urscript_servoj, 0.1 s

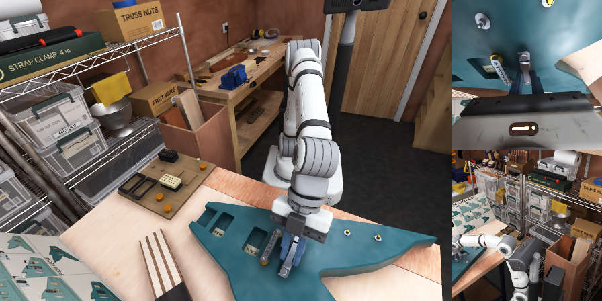R joints -8 9 97 -14 50 30, 620 38 67, 43 -12 -89, 26 97 0, 17. Torso joints 336. Base. Camera 877 42 561, -72 -32 -61, -31 94 -13
servoj([-0.1394, 0.1630, 1.6941, -0.2367, 0.8658, 0.5152])
rq_move(216)
set_torso([0.336])
set_base([0.000, 0.000, 0.0000])

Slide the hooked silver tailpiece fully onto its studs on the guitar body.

servoj([-0.1349, 0.1613, 1.6968, -0.2364, 0.8643, 0.5107])
rq_move(255)
